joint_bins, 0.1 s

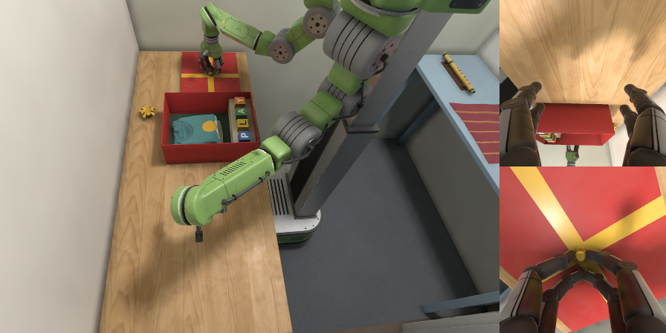R joints 31 -25 48 76 137 123 137, 369 -369 36, 0 0 -100, 86 -50 0, 10, tips 18 -15 145, 18 11 145, -18 5 146, -18 -5 145. L joints 35 -15 76 36 145 144 -86, 433 335 130, 0 -43 -90, 100 0 0, 125, tips 18 71 147, 18 -70 147, -18 -70 147, -18 70 147. Torso joints 782. Base. Camera 399 689 894, -14 -52 -84, -99 11 10

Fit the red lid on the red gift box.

128 127 130 129 127 130 127 0 128 128 128 128 128 128 128 128 128 128 128 128 128 128 128 128 128 128 128 251 128 128 128 128 128 128 128 128 128 128 128 128 128 128 128 128
